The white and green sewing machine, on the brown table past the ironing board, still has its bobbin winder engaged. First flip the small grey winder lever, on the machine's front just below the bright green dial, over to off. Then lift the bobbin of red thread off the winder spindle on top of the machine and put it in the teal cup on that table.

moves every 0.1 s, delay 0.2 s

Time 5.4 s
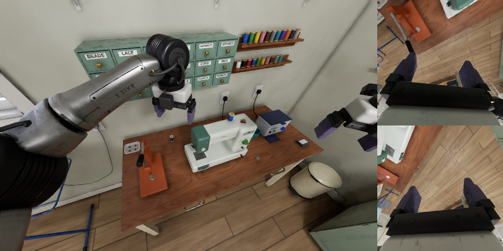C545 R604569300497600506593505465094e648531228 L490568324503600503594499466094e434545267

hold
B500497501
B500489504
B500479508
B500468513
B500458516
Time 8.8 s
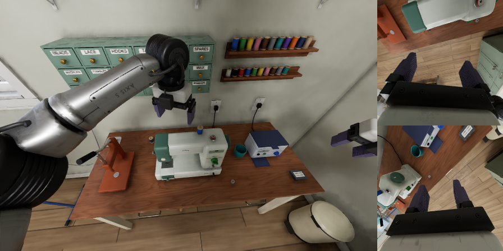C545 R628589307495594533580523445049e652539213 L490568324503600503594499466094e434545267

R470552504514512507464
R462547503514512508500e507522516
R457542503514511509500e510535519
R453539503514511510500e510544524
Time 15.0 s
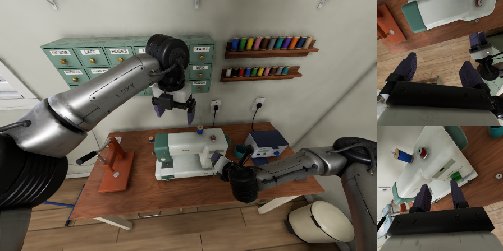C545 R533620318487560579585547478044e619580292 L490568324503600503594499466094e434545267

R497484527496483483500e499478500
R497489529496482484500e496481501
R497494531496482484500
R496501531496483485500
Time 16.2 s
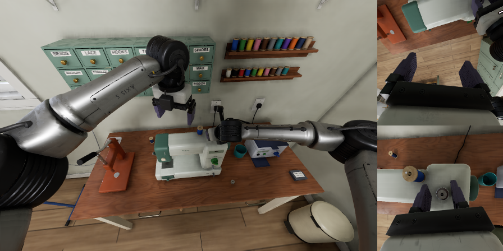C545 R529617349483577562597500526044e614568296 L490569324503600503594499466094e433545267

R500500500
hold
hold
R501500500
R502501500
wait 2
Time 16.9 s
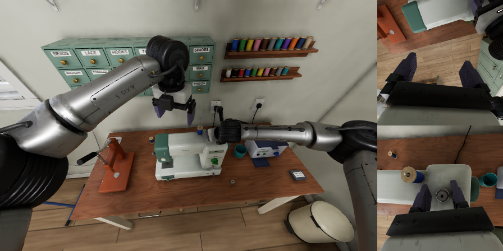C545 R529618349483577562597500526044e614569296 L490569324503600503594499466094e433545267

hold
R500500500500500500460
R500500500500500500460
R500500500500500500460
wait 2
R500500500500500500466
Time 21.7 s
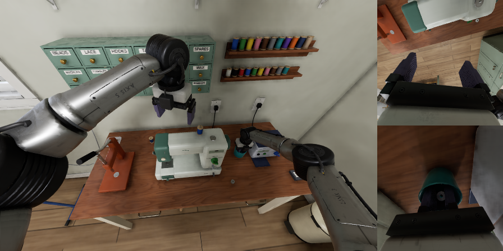C545 R588685367500600500600500504019e603598298 L490568324503600503594499466094e434545267

hold
hold
R500500500500500500510
R500500500500500500505
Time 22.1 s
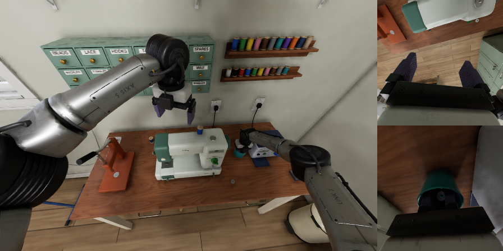C545 R588687367500600500600500504019e602599298 L490568324503600503594499466094e434545267

hold
hold
hold
hold
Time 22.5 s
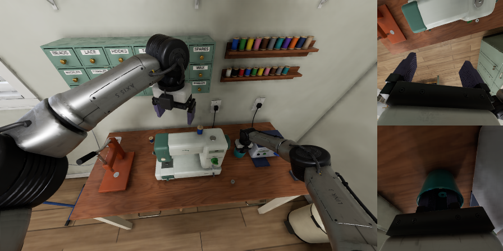C545 R588687367500600500600500504024e602599298 L490568324503600503594499466094e434545267

hold
hold
R500500500500500500492
hold
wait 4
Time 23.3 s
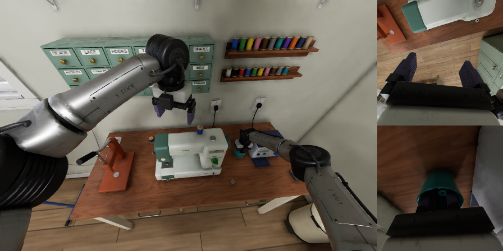C545 R588687367500600500600500504021e602599298 L490568324503600503594499466094e434545267

R500495500
R500487500
R501475501
R501465501e515475499
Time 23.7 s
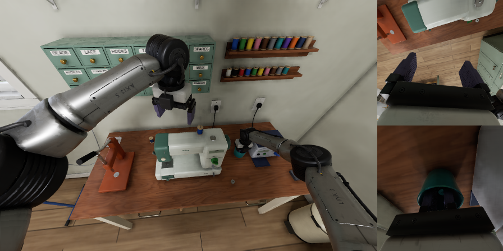C545 R588686367500600500600500504016e603598298 L490568324503600503594499466094e434545267

R500468500
R500483500
hold
hold
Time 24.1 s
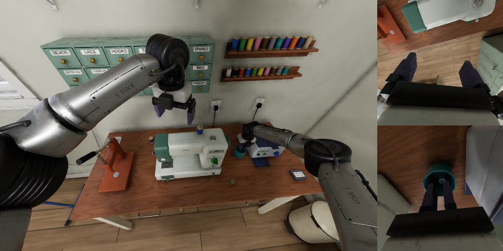C545 R589673367500600500600500504016e608590298 L490568324503600503594499466094e434545266

R499500500
R500494500505499500540
R500483501513499500540
R502474501519500501540
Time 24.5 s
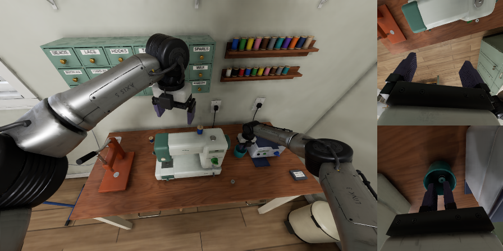C545 R588673367500600501600500504016e609589297 L490568324503600503594499466094e434545267

R501471499522500501540
R500472495522500501540
R499473493521500502540
R500474493520500502540
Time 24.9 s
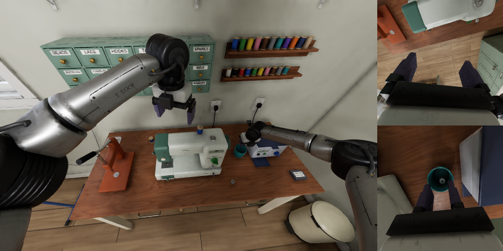C545 R589662367500596528600499504038e621582291 L490568324503600503594499466094e434545266

R501476492519500501540
R500483493514500501536
R499492497507500501500
hold
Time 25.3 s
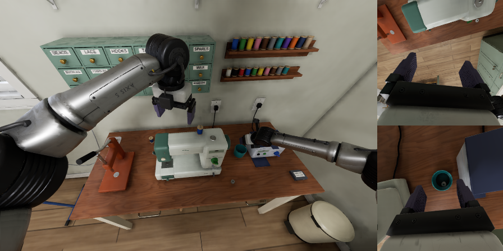C545 R589653364498585552600500504067e633578280 L490568324503600503594499466094e434545267

hold
hold
hold
hold
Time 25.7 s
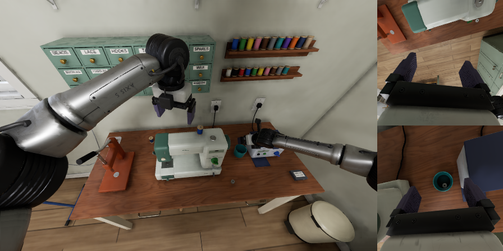C545 R588650363497582557600500504094e635578278 L490568324503600503594499466094e434545267

hold
hold
hold
hold
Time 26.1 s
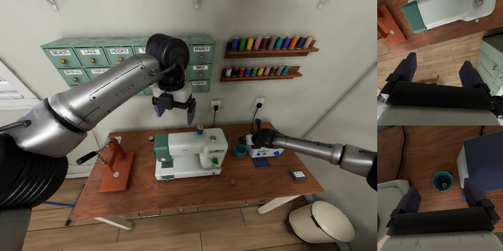C545 R588651363497582557600500504094e635578278 L490568324503600503594499466094e434545267

hold
hold
hold
hold
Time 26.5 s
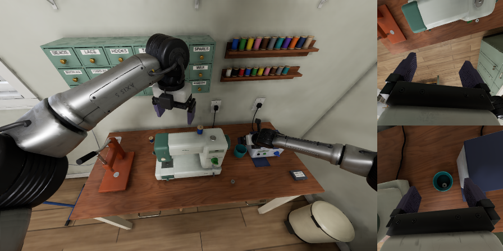C545 R588651363497582557600500504094e635578278 L490568324503600503594499466094e434545267

done
